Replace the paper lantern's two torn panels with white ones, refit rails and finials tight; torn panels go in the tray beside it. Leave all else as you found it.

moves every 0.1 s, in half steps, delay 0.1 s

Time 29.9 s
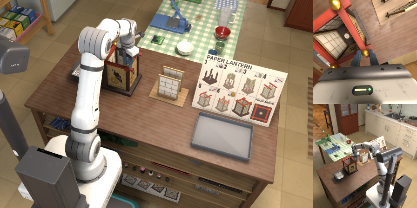C550 R479768539500600500566500425029e456668458

R500498500500626500500
R500498500500626500500
R500500500500626500500
R501500498500626500500
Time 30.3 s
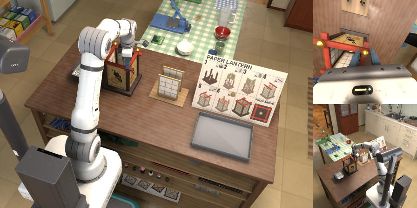C550 R479768540500600500485500401031e456668458

R500500500500628500500
R500498500500628500500
R500500500500626500500
R500500500500626500500
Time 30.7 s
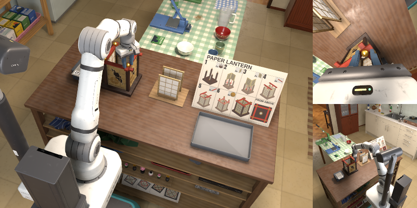C550 R479768540500600500414500450031e456668458

R500500500499626502500
R500500500501626503500
R501500498500626500500
R501498498500628500500
